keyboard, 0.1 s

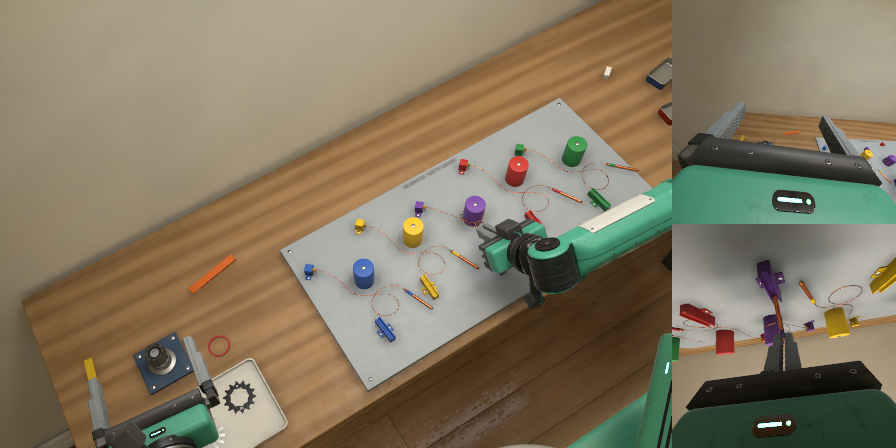R 209 1140 631, -36 64 68, -88 0 -48, 4. L -286 781 257, -42 24 88, 90 3 43, 110. Base. Camera 2018, -6 86 50, 100 7 0

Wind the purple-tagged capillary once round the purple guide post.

R> a1 f1 k2 l1 x4
